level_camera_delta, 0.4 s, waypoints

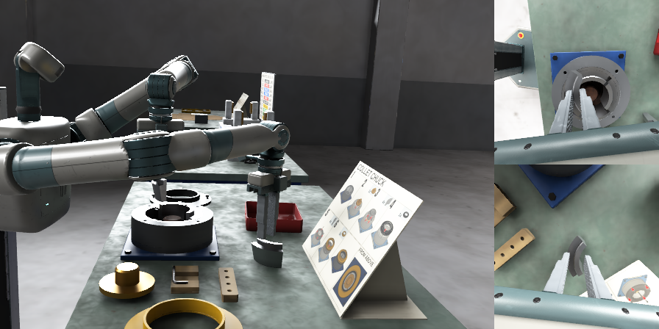R 72 432 1257, 0 100 0, 63 0 77, 30. L -236 331 1409, 0 100 1, 97 0 23, 14. Base. Camera 520, 1 20 98, 100 -5 0

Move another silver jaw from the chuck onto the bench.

R388453567500547500500 L533516660500444500486 B500500500
